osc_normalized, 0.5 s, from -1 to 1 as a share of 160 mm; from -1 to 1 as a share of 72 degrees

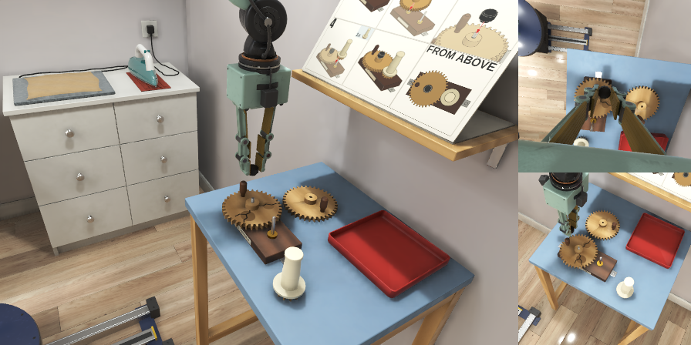R 851 -286 135, 0 0 -100, 100 -2 0, 29. Camera 448 -948 594, 46 71 -53, 86 -50 6

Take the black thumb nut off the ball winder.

[0.145, 0.282, -0.258, 0.004, 0.000, -0.485, 0.77]
